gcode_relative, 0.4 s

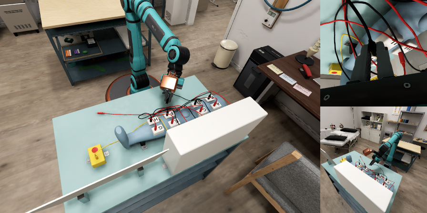R 556 -217 994, 25 -45 -86, 87 50 -1, 11. Base. Camera 900 -668 1651, -40 47 -79, 69 72 7

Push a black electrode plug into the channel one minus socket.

G91 G1 X48.8 Y74.9 Z30.7 A0.2 B0.5 C14.7 S0.0
